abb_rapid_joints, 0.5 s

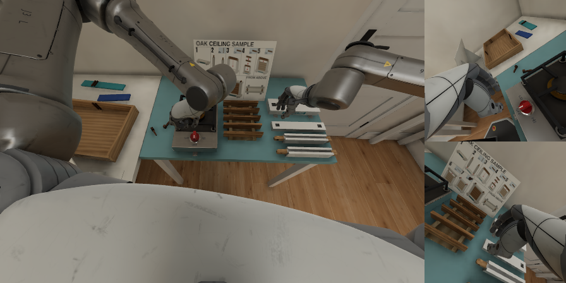R joints 67 71 -67 125 -127 67 -112, 536 -200 213, 0 0 -100, 99 14 0, 26, tips 15 29 134, 26 72 136, 7 72 135, -11 43 71. L joints 97 43 -97 140 104 -98 -146, 405 156 216, 1 0 -100, 18 -98 1, 28, tips 15 -28 134, 25 -72 135, 7 -72 135, -11 -44 71. Torso joints 785. Base. Head 10 62. Camera 118 10 664, 46 8 -88, 18 -98 0
T_ROB_R: MoveAbsJ [66.7,71.2,-67.4,124.8,-126.9,67.4,-111.8], vmax, fine, tool0;
T_ROB_R: g_MoveTo 26.3;
T_ROB_R: Set_thumb [15.0,29.3,134.3];
T_ROB_R: Set_index [26.1,71.9,135.6];
T_ROB_R: Set_middle [6.8,71.8,135.1];
T_ROB_R: Set_ring [-10.7,43.5,71.2];
T_ROB_L: MoveAbsJ [96.9,43.0,-96.9,140.3,104.0,-97.8,-146.1], vmax, fine, tool0;
T_ROB_L: g_MoveTo 27.8;
T_ROB_L: Set_thumb [14.9,-28.2,134.2];
T_ROB_L: Set_index [25.4,-72.5,135.3];
T_ROB_L: Set_middle [6.6,-72.1,134.8];
T_ROB_L: Set_ring [-11.0,-43.6,71.0];
Set_torso [784.6];
Set_base [0.0,0.0,0.0];
Set_head [10.1,62.0];

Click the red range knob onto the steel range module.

T_ROB_R: g_MoveTo 26.2;
T_ROB_R: Set_thumb [15.1,28.7,134.4];
T_ROB_R: Set_index [26.7,71.9,135.6];
T_ROB_R: Set_middle [6.6,72.5,135.0];
T_ROB_L: MoveAbsJ [97.6,43.2,-96.2,140.6,105.6,-97.9,-145.9], vmax, fine, tool0;
T_ROB_L: Set_thumb [14.6,-28.4,134.1];
T_ROB_L: Set_middle [6.6,-71.3,134.8];
T_ROB_L: Set_ring [-11.0,-43.6,71.1];
Set_head [10.2,62.0];
